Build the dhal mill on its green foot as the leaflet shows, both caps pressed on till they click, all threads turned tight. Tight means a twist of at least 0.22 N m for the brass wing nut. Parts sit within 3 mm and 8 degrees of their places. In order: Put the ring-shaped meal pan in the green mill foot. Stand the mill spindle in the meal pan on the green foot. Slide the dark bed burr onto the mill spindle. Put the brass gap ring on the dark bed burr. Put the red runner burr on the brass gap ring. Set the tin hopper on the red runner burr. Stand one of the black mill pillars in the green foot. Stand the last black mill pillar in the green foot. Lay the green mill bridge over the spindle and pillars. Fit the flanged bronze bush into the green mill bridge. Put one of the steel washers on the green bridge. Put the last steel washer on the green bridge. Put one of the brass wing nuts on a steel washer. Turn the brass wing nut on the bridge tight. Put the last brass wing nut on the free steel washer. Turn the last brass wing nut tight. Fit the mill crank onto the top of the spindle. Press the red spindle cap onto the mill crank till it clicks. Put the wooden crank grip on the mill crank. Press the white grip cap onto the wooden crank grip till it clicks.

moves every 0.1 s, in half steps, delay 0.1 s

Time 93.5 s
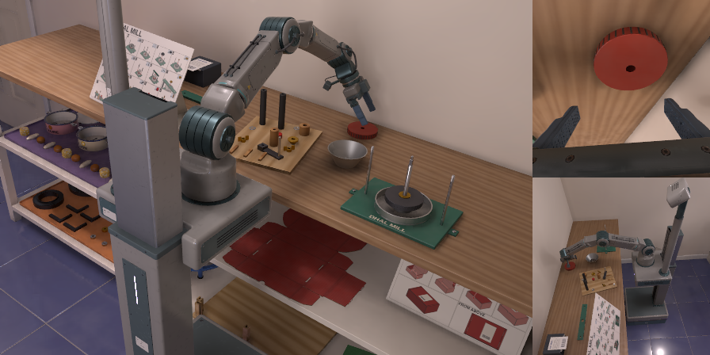C533 R594717690551584481534501594110e515633637

R499518512
hold
hold
hold
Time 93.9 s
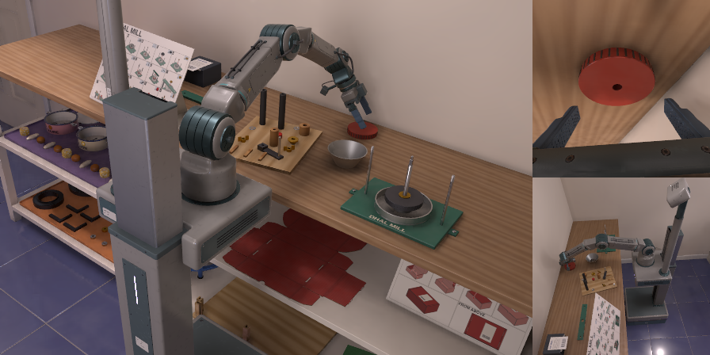C533 R594721694552584484529500596110e515637639

hold
R497512498
R492524497
R491532498
R496532499
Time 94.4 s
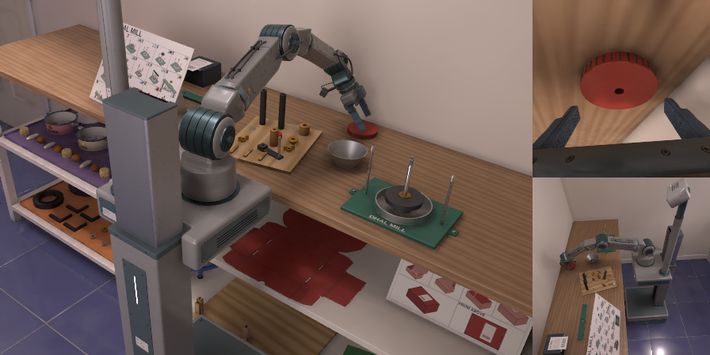C533 R593724693552584484529500596110e515637639

R498530499
R500524500
R500514500
R500504500
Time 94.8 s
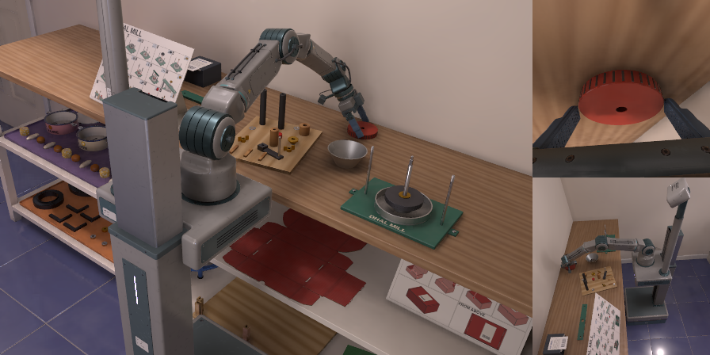C533 R592730693552584484529500596110e515641640

hold
R500498500500500500460
R500500500500500500460
R500500500500500500460
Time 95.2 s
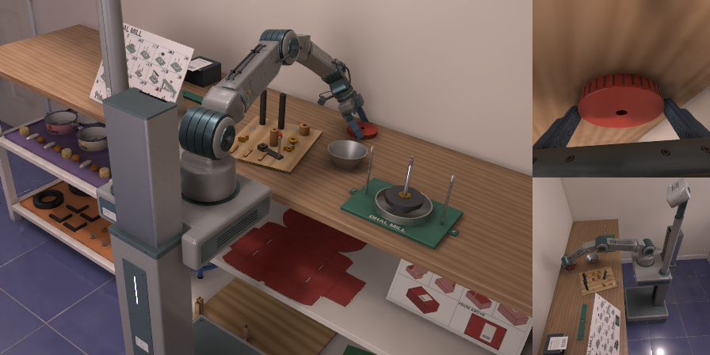C533 R592731693552584484529500596100e515641641

R500500500500500500490
R500500500500500500490
R500500500500500500490
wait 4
R501482496500504500500
R501462486500510500500
R505440458501514498500
R506428428501518498500
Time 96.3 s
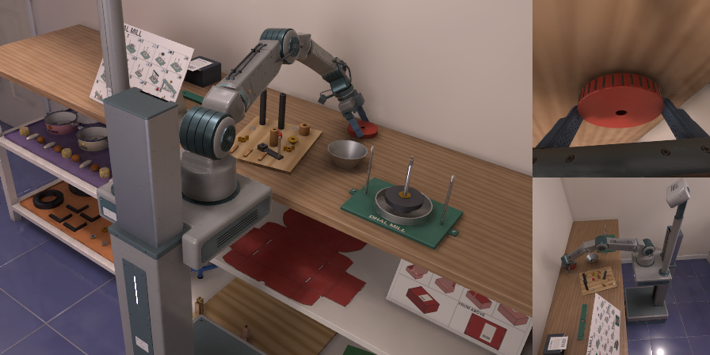C533 R593728692551584482532501595101e515639640

R508430409500518500500
R510440403500516500500e489424466
R510448401498516499500
R509448398498518499500
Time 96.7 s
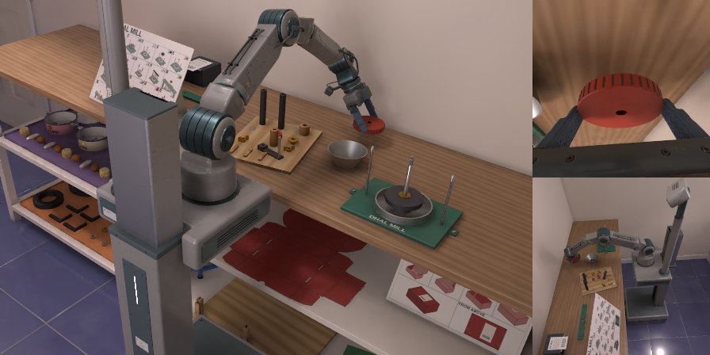C533 R594716675548584477543500590100e513623633

R509448398500518500500
R510448396500520500500
R509448398498520499500
R509448398498520499500
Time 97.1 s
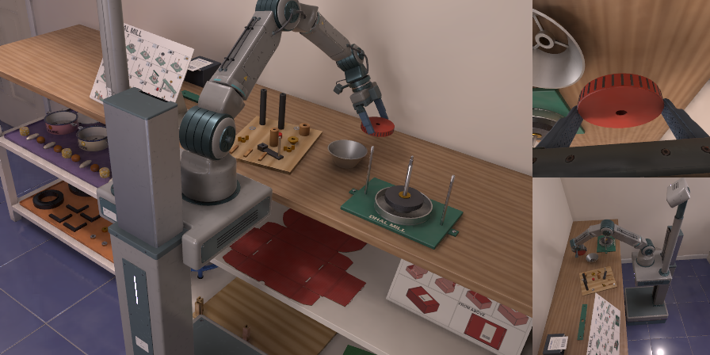C533 R597706653545584470555500583100e512610624

R508450399498518499500
R508450399498518499500
R508450399500520500500
R508448399500520500500
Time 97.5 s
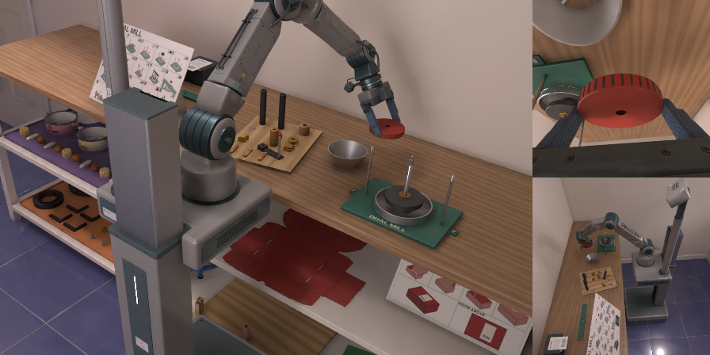C533 R599697631540584464566500575100e511601614

R509450398498518499500
R507450401498518499500
R507450401498520499500
R508450399500520500500
